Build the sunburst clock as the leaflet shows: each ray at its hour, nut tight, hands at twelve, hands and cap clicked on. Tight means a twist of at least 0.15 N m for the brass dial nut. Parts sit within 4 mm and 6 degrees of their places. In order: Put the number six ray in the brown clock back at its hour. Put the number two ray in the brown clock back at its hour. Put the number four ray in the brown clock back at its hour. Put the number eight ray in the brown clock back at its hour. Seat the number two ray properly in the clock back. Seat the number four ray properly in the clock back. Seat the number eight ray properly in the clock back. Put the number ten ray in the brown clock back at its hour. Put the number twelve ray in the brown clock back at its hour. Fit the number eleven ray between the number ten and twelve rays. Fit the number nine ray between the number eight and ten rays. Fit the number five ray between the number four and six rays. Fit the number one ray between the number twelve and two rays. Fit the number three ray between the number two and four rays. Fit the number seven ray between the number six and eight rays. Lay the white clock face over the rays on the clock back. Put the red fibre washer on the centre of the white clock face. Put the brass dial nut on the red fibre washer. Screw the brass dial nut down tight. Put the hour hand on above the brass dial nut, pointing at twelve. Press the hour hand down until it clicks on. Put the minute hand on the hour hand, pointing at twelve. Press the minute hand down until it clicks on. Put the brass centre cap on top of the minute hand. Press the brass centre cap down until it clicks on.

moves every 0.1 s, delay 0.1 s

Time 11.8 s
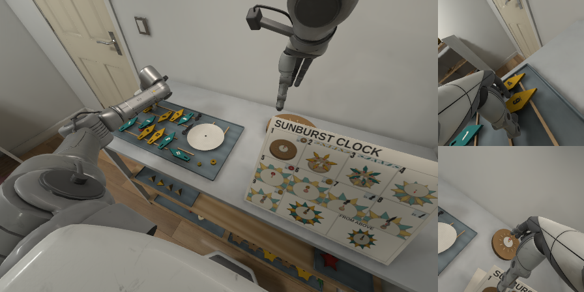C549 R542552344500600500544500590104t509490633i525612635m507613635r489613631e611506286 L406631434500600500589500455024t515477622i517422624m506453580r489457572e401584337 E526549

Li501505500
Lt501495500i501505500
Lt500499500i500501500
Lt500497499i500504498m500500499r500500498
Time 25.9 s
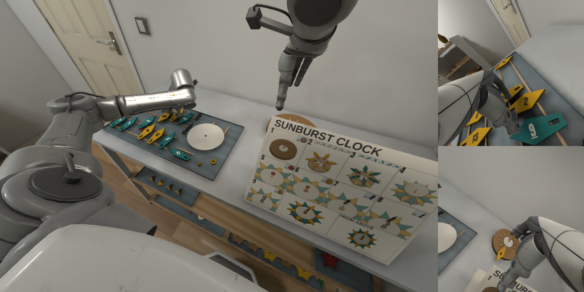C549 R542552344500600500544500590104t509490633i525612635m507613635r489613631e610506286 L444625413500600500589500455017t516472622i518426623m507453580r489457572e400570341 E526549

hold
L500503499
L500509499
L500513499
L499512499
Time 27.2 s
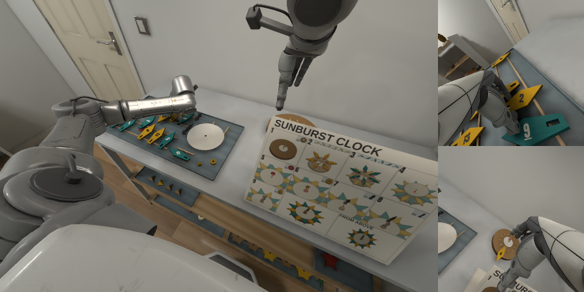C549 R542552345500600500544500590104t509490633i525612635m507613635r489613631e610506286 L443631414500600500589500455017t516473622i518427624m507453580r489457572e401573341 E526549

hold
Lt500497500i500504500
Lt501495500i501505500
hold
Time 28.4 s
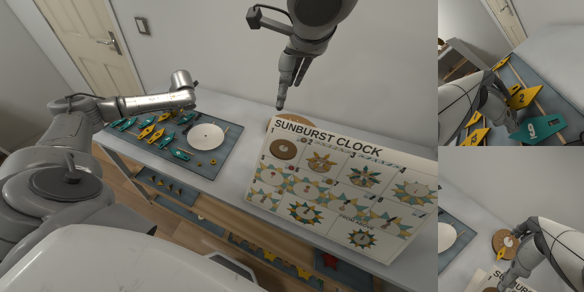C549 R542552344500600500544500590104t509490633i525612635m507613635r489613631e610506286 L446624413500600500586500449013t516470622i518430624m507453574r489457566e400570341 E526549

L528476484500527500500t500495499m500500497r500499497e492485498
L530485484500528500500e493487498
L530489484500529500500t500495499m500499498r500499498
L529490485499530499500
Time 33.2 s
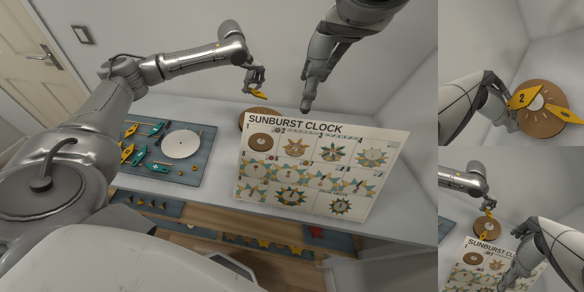C549 R544537323500600500543500590104t509490633i525612635m507613635r489613631e615493274 L539588407504600492421498438013t516470622i518430624m507452570r489455562e434552359 E526549

R501494492e501491490 L540510498500468497500
R500497496 L536514498500468497500
L533518499500468497500
L531521500501468498500
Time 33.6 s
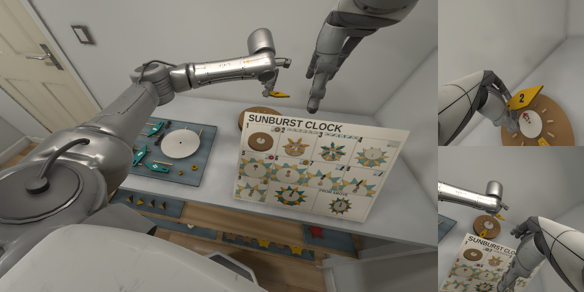C549 R544535320500600500543500590104t509490633i525612635m507613635r489613631e615488269 L557592407512599493457499410013t516470622i518430624m507452570r489455562e453556360 E526549

L529526501501468498500
L527533501501469498500e551519487
L523542500502473498500e548521485
L519547500502478499500e543523482
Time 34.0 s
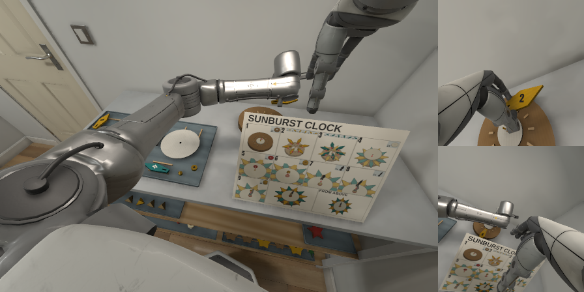C549 R544535320500600500544500590104t509490633i525612635m507613635r489613631e615488269 L569605408516599499502499400013t516470622i518430624m507452570r489455562e473564357 E526549

L511541500501486499500
L503529499501494499500
L499515499502498500500
hold
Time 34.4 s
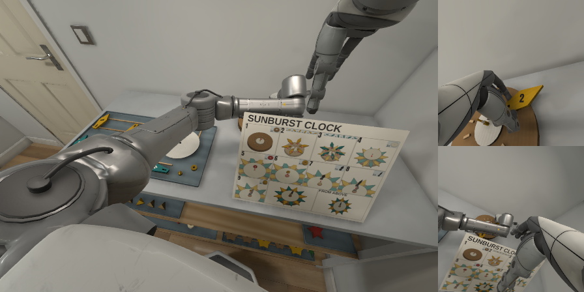C549 R544535320500600500544500590104t509490633i525612635m507613635r489613631e615488269 L573621409517599503519499402013t516470622i518430624m507452570r489455562e484572351 E526549

hold
hold
hold
hold
L498499499
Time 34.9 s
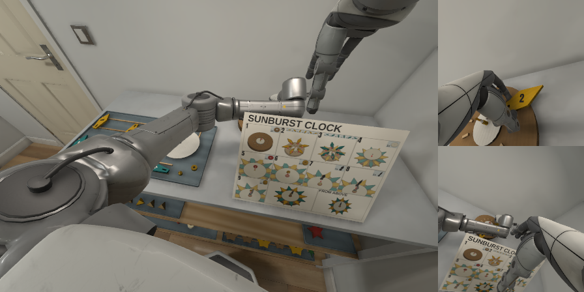C549 R544535320500600500543500590104t509490633i525612635m507613635r489613631e615488269 L573621409517599504520501402013t516470622i518430624m507452570r489455562e485573351 E526549

R498499498 L498499499
hold
L499499499
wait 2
L500502499499498500500
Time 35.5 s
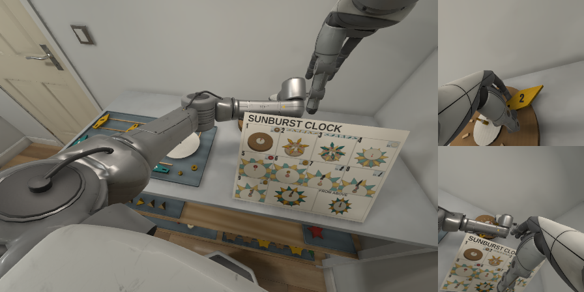C549 R544535320500600500543500590104t509490633i525612635m507613635r489613631e615488270 L573622409517599504520501402013t516470622i518430624m507452570r489455562e485573351 E526549

L500505498499497499500
L500507498
L499508499
L499508499
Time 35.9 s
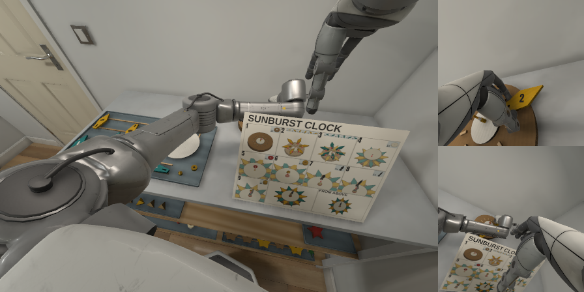C549 R544535320500600500543500590104t509490633i525612635m507613635r489613631e615488270 L573624409517598503522499402013t516470622i518430624m507452570r489455562e485575350 E526549

L499507499
L499504499
hold
hold
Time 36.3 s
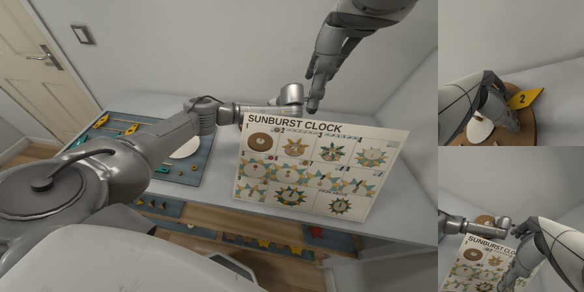C549 R544535320500600500543500590104t509490633i525612635m507613635r489613631e615488270 L573627409517598503522499402013t516470622i518430624m507452570r489455562e486576349 E526549

L499499499t501498499i500502499r500499500
Lt500501500i500501500r500499500
L500498499i500499500r500501500
L499495499r500501500
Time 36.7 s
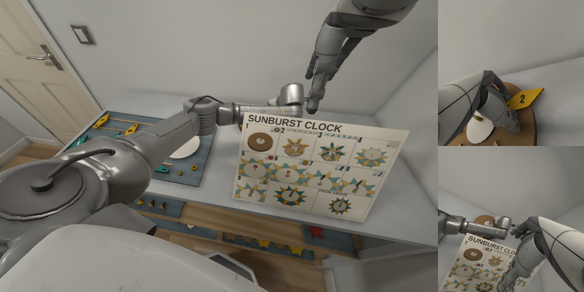C549 R544535320500600500543500590104t509490633i525612635m507613635r489613631e615488270 L573627409517598503522499402015t516471622i518429624m507452570r489454562e486576349 E526549

L499488499t500501500i500499500
L498478499i500499500
L494463498500500501500t500503500i500497500e496482507
L488451499t500502500m500501503r500500503e490475511
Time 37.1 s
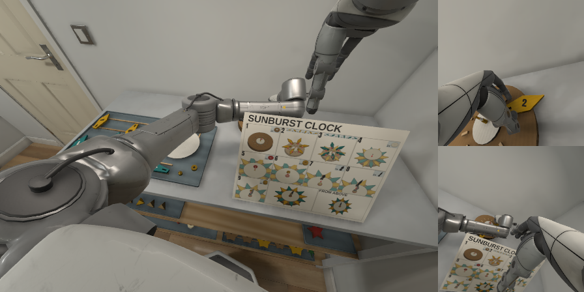C549 R544535320500600500543500590104t509490633i525612635m507613635r489613631e615488269 L573620409517598503522500402016t516472622i518428624m507452570r489456562e485574350 E526549

L477449498499500501500m500501506r500501506e480476513
L465452497i499499500m500500507r500501506e471480514
L455460496499500502500m500500506r500501505e463484513
R499499499 L448468495499500503500r500500503e457487511
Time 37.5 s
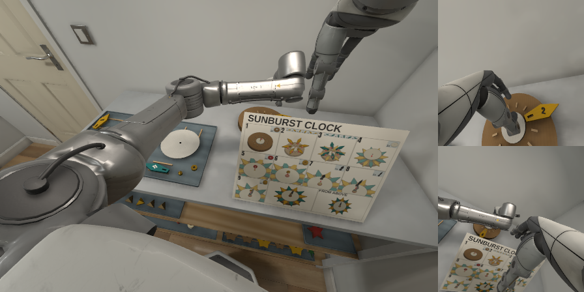C549 R544535320500600500543500590104t509490633i525612635m507613635r489613631e615488270 L561599408516599504522500403019t516474622i517425624m507453577r489457568e475565356 E526549

L444477495499500503500m500500502r500500502
L442482495498500503500
L440486495498500503500m500500501r500500501
L439489494498500503500
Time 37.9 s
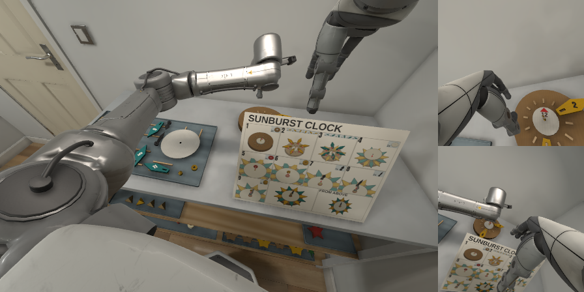C549 R544535320500600500543500590104t509490633i525612635m507613635r489613631e615488269 L537590406513599503522500403019t516474622i517425624m507453580r489457571e454561359 E526549

L440493494498500503500e448494495
L440496494498500504500e448492492
L439499494499500504500e447493488
L439501495499500503500e447494484
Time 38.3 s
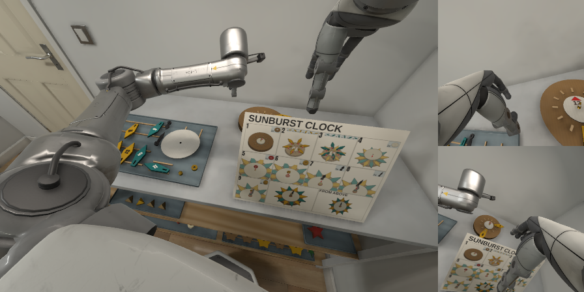C549 R544535320500600500543500590104t509490633i525612635m507613635r489613631e615488269 L511587404509600502522500402019t516474622i517425624m507453580r489457571e430559357 E526549

L439504494498500503500e449493481
L440506494498500503500e448490477
L441507494499500503500
L441509494499499503500
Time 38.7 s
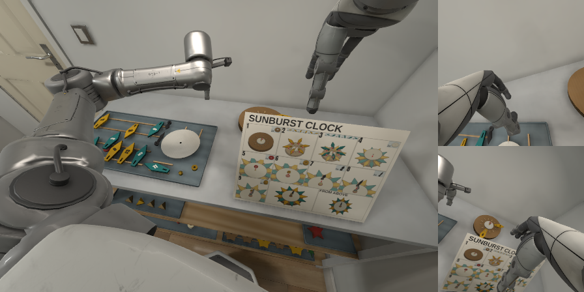C549 R544535320500600500543500590104t509490633i525612635m507613635r489613631e615488269 L485590401506600501522500402019t516474622i517425624m507453580r489457571e406555348 E526549

L442512494499499503500
L444515494499500503500
L450520494
L458524495500500502500
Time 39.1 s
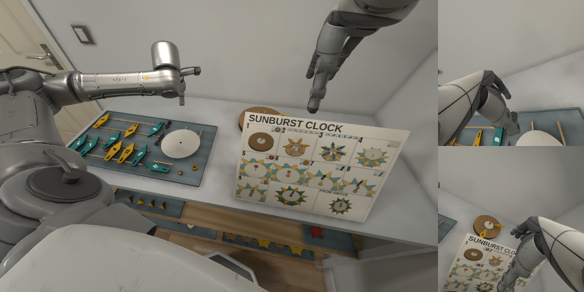C548 R544535320500600500543500590104t509490633i525612635m507613635r489613631e616488269 L459596399502600500522499402019t516474622i517425624m507453580r489457571e386549334 E526549

L473522497
L488518498
L497510499
L500503498
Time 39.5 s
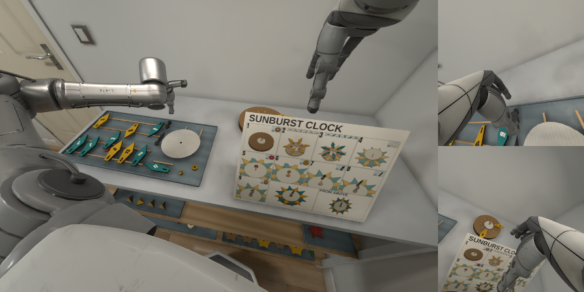C548 R545535320500600500543500590104t509490633i525612635m507613635r489613631e616488269 L449606399500600500522500402019t516474622i517425624m507453580r489457571e379546326 E526549

hold
hold
hold
hold
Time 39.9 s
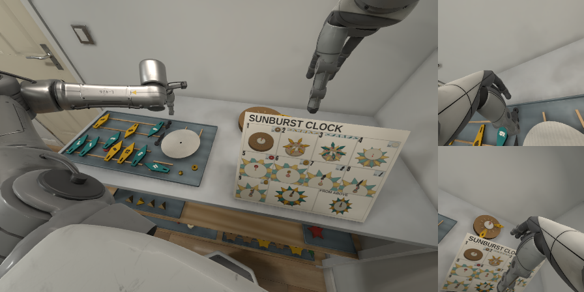C548 R545535320500600500543500590104t509490633i525612635m507613635r489613631e616488269 L449606398500600500522500402019t516474622i517425624m507453580r489457571e378547326 E526549

hold
L502498499
hold
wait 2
R500497498 L500497499e501498502
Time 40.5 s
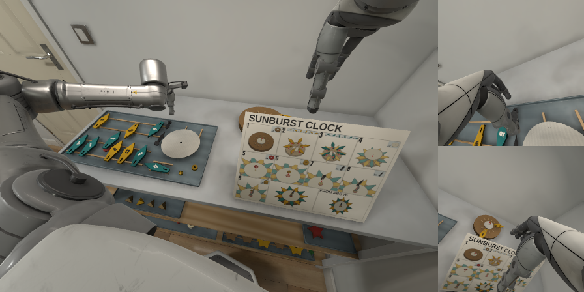C548 R545535320500600500543500590104t509490633i525612635m507613635r489613631e616488269 L450606398500600500522500402019t516474622i517425624m507453580r489457571e379547326 E526549

R500491498e500493502 L500491499e502491502
R501483498e500486501 L500482498e501484502
R501477498e500481500 L501475498e501480501
R501474498e499479500 L501472498e501479501
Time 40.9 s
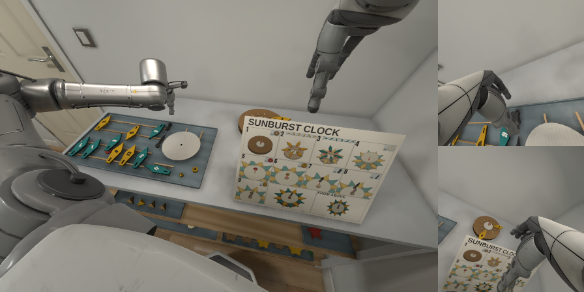C549 R545535320500600500543500590104t509490633i525612635m507613635r489613631e616489269 L450605398500600500522500403019t516474622i517425624m507453580r489457571e379547326 E526549

R501476498e500480501 L500476499e501481501
R500478499e500480502 L500478499e501481502
R500479499e500480502 L500479499e501481502
R501482498e500481502 L500481499e501483502
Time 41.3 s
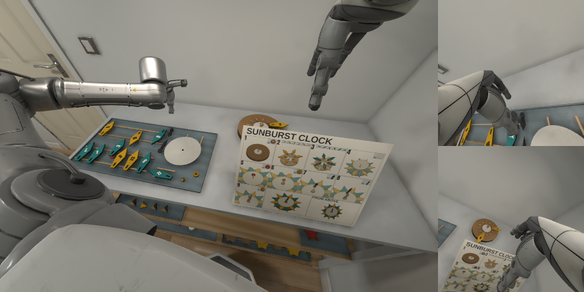C548 R544534320500600500543500590104t509490633i525612635m507613635r489613631e616489269 L450604399500600500522500402019t516474622i517425624m507453580r489457571e379547326 E526549

R501489498e501487502 L500488498e502489502
hold
hold
L501499499
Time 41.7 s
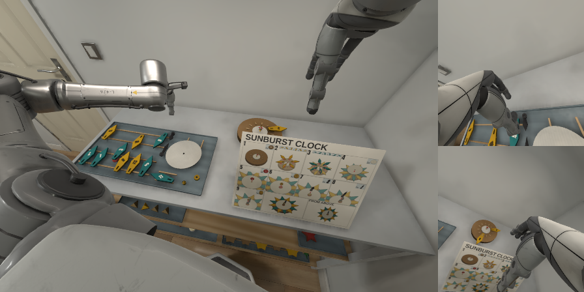C548 R545535321500600500544500590104t509490633i525612635m507613635r489613631e616488270 L450606399500600500522500403019t516474622i517425624m507453580r489457571e379546326 E526549

hold
hold
L490500499500497500500t500502500i500498500
L477502499500493500500
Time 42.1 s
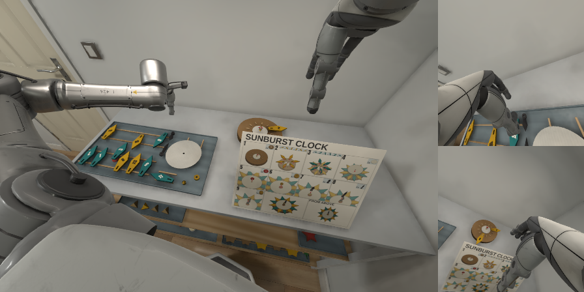C549 R544535320500600500543500590104t509490633i525612635m507613635r489613631e616488269 L449606398500600500523500403019t516474622i517425624m507453580r489457571e379547326 E526549

L460505500500488500500
L447508501500483500500
L439510501500480500500
L438512501500479500500
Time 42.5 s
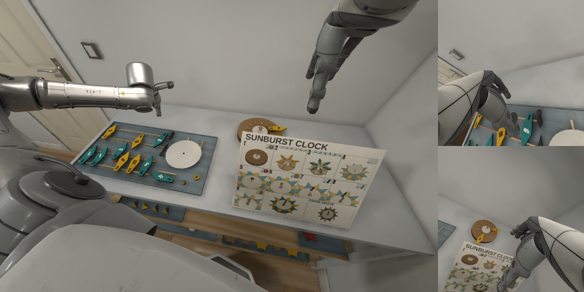C548 R544535320500600500543500590104t509490633i525612635m507613635r489613631e616488269 L430609399501600499542499409022t515476622i517423624m507453580r489457571e374540320 E526549

L439515501500478501500
L439518502500478501500
L439520502501477501500
L439520501501477501500
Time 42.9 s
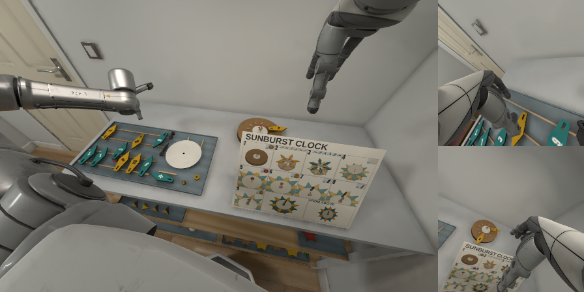C548 R545535321500600500543500590104t509490633i525612635m507613635r489613631e616488269 L403617401501600499570499428022t515476622i517423624m507453580r489457571e371535314 E526549

L439520501500478501500e499506500
L440520501500479501500
L440521501500479501500
L442524501500480501500
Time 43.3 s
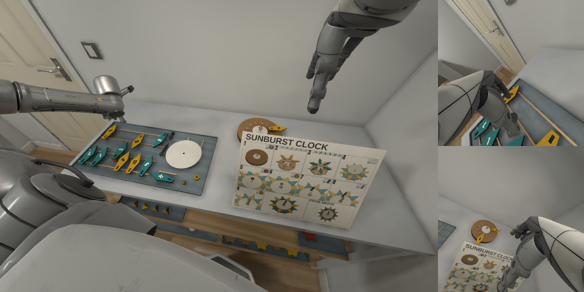C548 R545535320500600500543500590104t509490633i525612635m507613635r489613631e616488269 L376626402501600500589499455022t515476622i517423624m507453580r489457571e370536313 E526549

L448529501500483502500
L457532500500486502500
L473529499501491501500
L488522499501496501500
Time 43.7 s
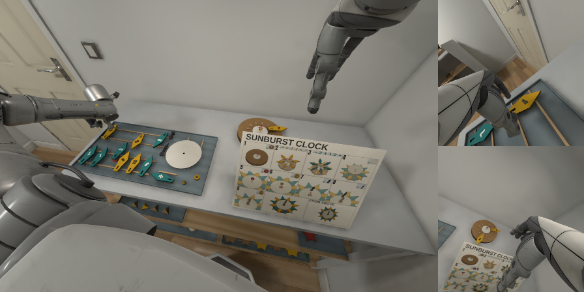C549 R545535320500600500543500590104t509490633i525612635m507613635r489613631e616488269 L355639402501600499597499478022t515476622i517423624m507453580r489457571e371547315 E526549

L498512499
hold
hold
hold
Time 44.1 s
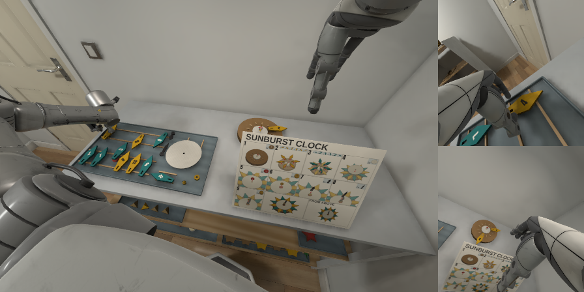C548 R545535320500600500543500590104t509490633i525612635m507613635r489613631e616488269 L353644402500600500598500479022t515476622i517423624m507453580r489457571e372553316 E526549

L500506499
L500512499
L500513499500500501500
L500510499
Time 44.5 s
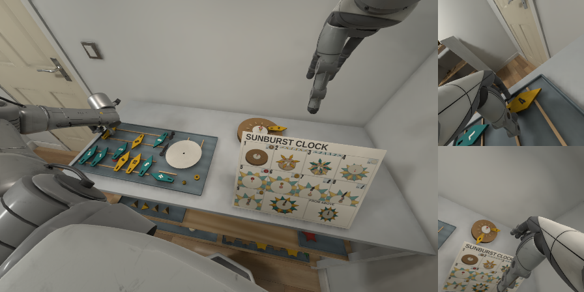C548 R545535320500600500543500590104t509490633i525612635m507613635r489613631e616488269 L353648403500600500598500479022t515476622i517423624m507453580r489457571e372555316 E526549

L501504499
hold
hold
L500499498
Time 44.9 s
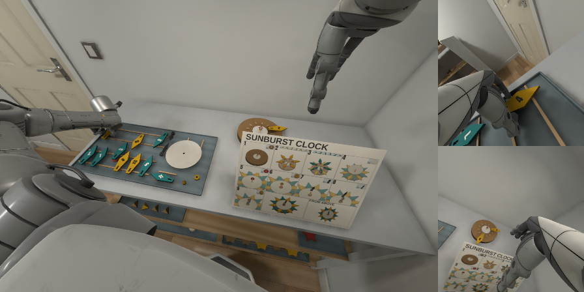C548 R545535320500600500543500590104t509490633i525612635m507613635r489613631e616488269 L353650403500600500598500479022t515476622i517423624m507453580r489457571e373558317 E526549

hold
hold
Lt500496500i500504500
Lt501495500i501505500
Lt501495500i501505500
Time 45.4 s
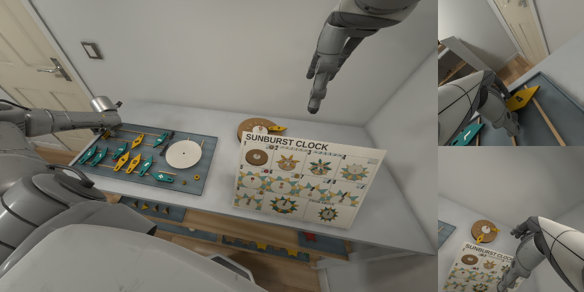C549 R545535320500600500543500590104t509490633i525612635m507613635r489613631e616488269 L353650403500600500598500479019t516474622i517425624m507453580r489457571e373558317 E526549

Lt501495500i501506500
Lt500499500i500502499
Lt500497499i500504498m500500498r500500498
L501493499t500496499m500500496r500500497
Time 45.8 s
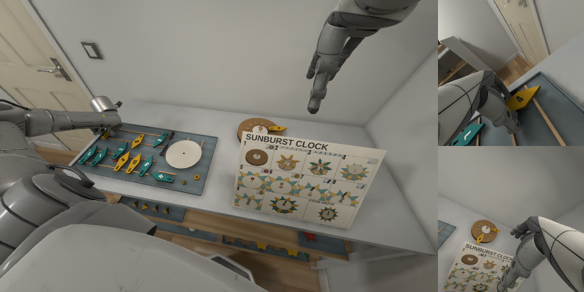C548 R545535320500600500543500590104t509490633i525612635m507613635r489613631e616488269 L353650403500600500598500479015t516471623i518428624m507453580r489457571e373558317 E526549

L501482499t501495499i501505499r500500497
L502467499i501505499m500500497r500500497
L505451498500501500500m500500497r500500497
L509440497500502500500t500495499m500500497r500500497
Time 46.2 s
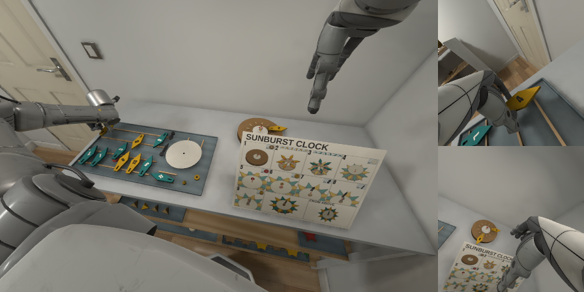C549 R545535320500600500544500590104t509490633i525612635m507613635r489613631e616488269 L353641403499600500598501479014t516471622i518428624m507453576r489457567e372553316 E526549

L513436497500504499500m500500497r500500497
L519437497500505499500t500495499m500500497r500499497
L525439497500506499500t500495499
L532443497500509499500t500495499m500499498r500499499
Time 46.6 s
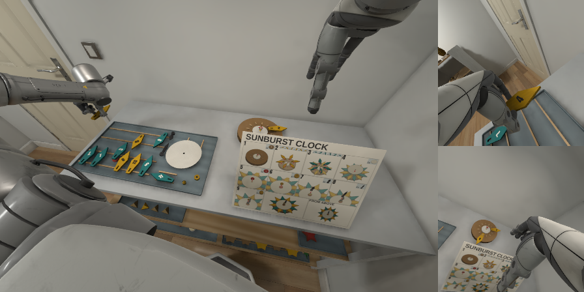C548 R545535320500600500543500590104t509490633i525612635m507613635r489613631e616488269 L360614402500600501596501473014t516471622i518428624m507453571r489456563e370533312 E526549

L540447496500511499500t500495499r500498499
L547453495500512499500
L552459495500514499500
L555465495501515499500
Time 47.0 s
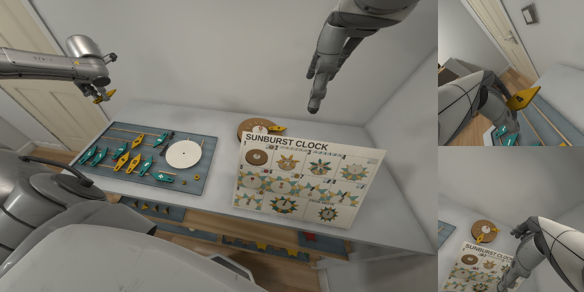C548 R545535320500600500543500590104t509490633i525612635m507613635r489613631e616488269 L378593401500600502591501458015t516471622i518428624m507452570r489454562e371518307 E526549

L558469495501516499500
L560474495500517498500
L562478495500518498500
L563481495501519498500
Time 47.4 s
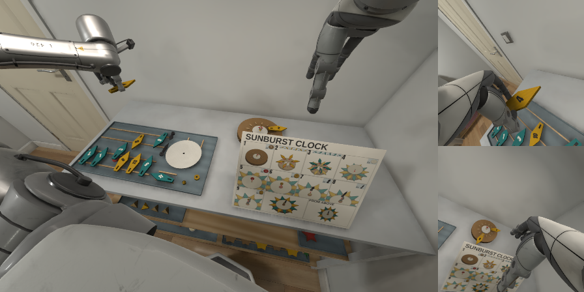C548 R545535321500600500543500590104t509490633i525612635m507613635r489613631e616488270 L403581400502600503578501437015t516471622i518428624m507452570r489454562e372516307 E526549

L564484495501519498500e503524520
L565487494500520498500
L566488495500521498500
L565491495501521498500
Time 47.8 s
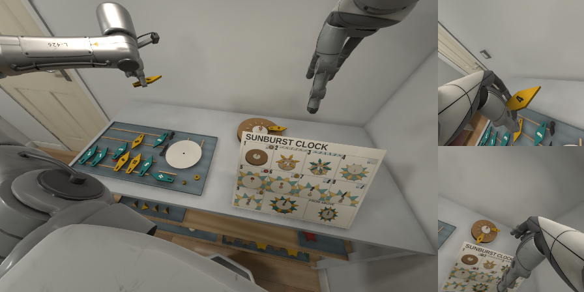C548 R545535321500600500544500590104t509490633i525612635m507613635r489613631e616488270 L431574398504600504556501417015t516471622i518428624m507452570r489454562e373525314 E526549

L565494495501521498500
L565497494500521498500
L565500494500521498500
L565503494500521498500
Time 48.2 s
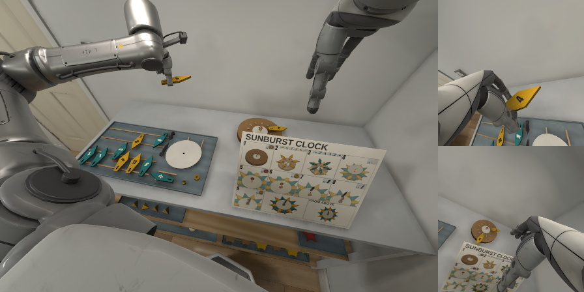C548 R545535320500600500544500590104t509490633i525612635m507613635r489613631e616488269 L459573396507600502528500404015t516471622i518428624m507452570r489454562e382539329 E526549

L564505495500521498500
L564509495500520497500e536521528
L563511495500520497500
L562513494500519498500
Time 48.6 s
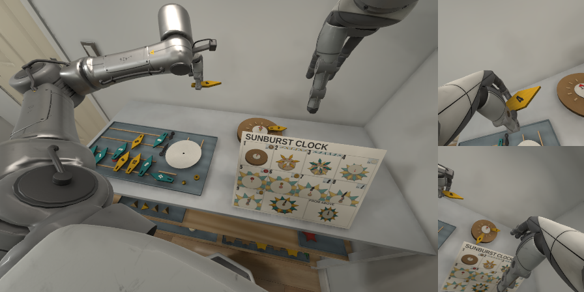C549 R544535320500600500543500590104t509490633i525612635m507613635r489613631e616488269 L487576395510600499497500400015t516471622i518428624m507452570r489454562e396549342 E526549

L562516495500519497500
L562518495500518497500
L561521495500518498500
L560523495500518498500
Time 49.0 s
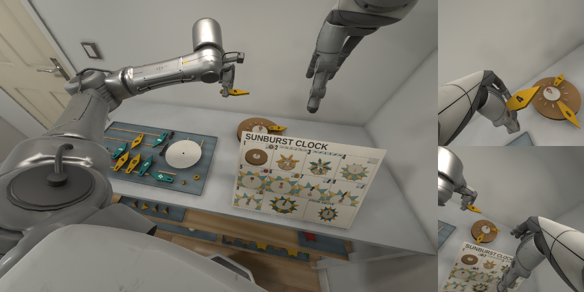C549 R544535320500600500543500590104t509490633i525612635m507613635r489613631e615488269 L514583393511599496469499405015t516471622i518428624m507452570r489454562e414558352 E526549

L559526495500517497500
L557529496500516497500
L554533496500515498500e539520503
L552538496500514498500e539519501
